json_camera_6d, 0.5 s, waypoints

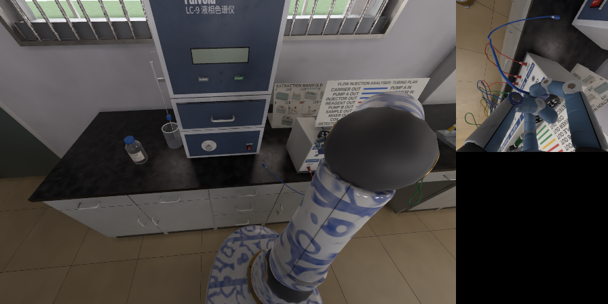R 389 -2 653, 1 34 94, 4 -94 33, 14, tips 0 29 102, 8 0 128, -8 0 128. Base. Head -5 47. Camera 747, 0 -68 -73
{"arm": {"position": [0.389, -0.002, 0.653], "rotation": [-0.999, -0.039, 0.024, 0.045, -0.941, 0.335], "gripper": 0.014, "thumb": [0.000, 0.029, 0.102], "index": [0.008, 0.000, 0.128], "middle": [-0.008, 0.000, 0.128]}, "base": [0.000, 0.000, 0.000], "head": [-0.086, 0.821]}

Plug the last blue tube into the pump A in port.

{"arm": {"position": [0.464, 0.033, 0.709], "rotation": [-1.000, 0.012, -0.014, -0.016, -0.965, 0.263], "gripper": 0.013, "thumb": [0.000, 0.029, 0.102], "index": [-0.008, 0.000, 0.117], "middle": [0.007, -0.001, 0.116]}, "base": [0.000, 0.000, 0.000], "head": [-0.087, 0.821]}
